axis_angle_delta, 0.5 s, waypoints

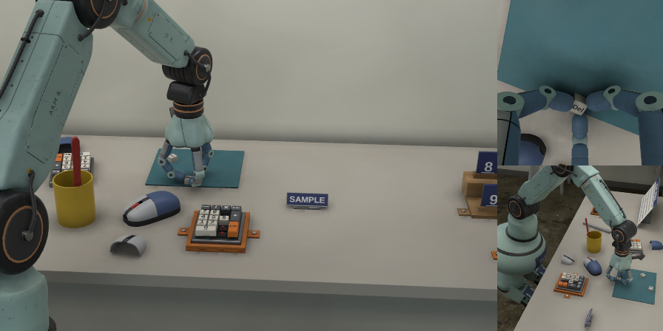R 476 -188 808, 0 1 -100, -2 -100 -1, 17, tips 0 -17 133, 14 8 133, -14 8 133. Base. Camera -994 -470 1592, 89 10 -45, 11 -99 0

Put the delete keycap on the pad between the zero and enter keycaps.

position: -0.3 -0.1 1.7; rotation: -0.47 -0.88 0.00 2.1; gripper: 1.5; thumb: 0.0 0.0 -0.1; index: -0.1 -0.1 -0.1; middle: 0.2 -0.1 -0.1
base: 0.0 0.0 0.0
